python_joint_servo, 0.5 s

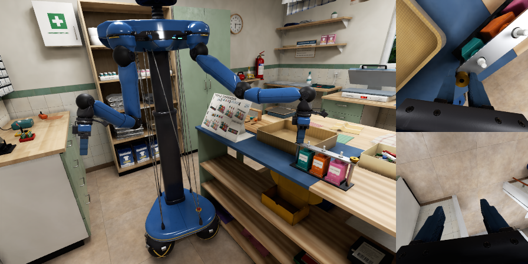R joints 46 -3 134 0 -112 34, 326 -471 181, 22 -23 -95, 96 20 18, 69. L joints 30 49 48 0 -97 -163, 612 526 142, 0 0 -100, 74 -67 0, 26. Torso joints 796. Base. Camera 1263 -246 555, -88 32 -36, 36 93 -5
right.servo_j([0.804, -0.053, 2.332, -0.002, -1.952, 0.588])
right.gripper.move(0.069)
left.servo_j([0.526, 0.847, 0.842, -0.003, -1.687, -2.838])
left.gripper.move(0.026)
torso.move(0.796)
base.move(0.000, 0.000, 0.000)

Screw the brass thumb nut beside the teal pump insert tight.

right.servo_j([0.804, -0.053, 2.333, -0.002, -1.952, 0.588])
left.servo_j([0.526, 0.844, 0.843, -0.002, -1.685, -2.928])
left.gripper.move(0.036)
